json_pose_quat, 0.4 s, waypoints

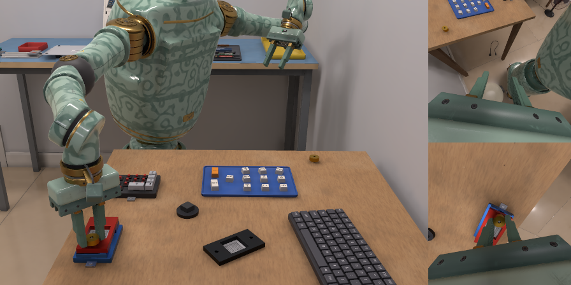R 475 -712 49, -1 0 -100, -29 -96 0, 24. L 398 147 177, -7 -65 -76, -99 10 0, 47. Base. Camera 1040 -1162 531, -51 76 -40, 83 55 0
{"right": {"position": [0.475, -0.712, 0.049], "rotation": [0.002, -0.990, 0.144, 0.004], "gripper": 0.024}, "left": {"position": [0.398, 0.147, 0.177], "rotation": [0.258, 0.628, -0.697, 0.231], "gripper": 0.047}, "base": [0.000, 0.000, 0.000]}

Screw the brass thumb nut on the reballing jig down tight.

{"right": {"position": [0.476, -0.713, 0.049], "rotation": [0.000, -0.845, 0.535, -0.001], "gripper": 0.014}, "left": {"position": [0.399, 0.147, 0.177], "rotation": [0.258, 0.626, -0.698, 0.232]}, "base": [0.000, 0.000, -0.001]}
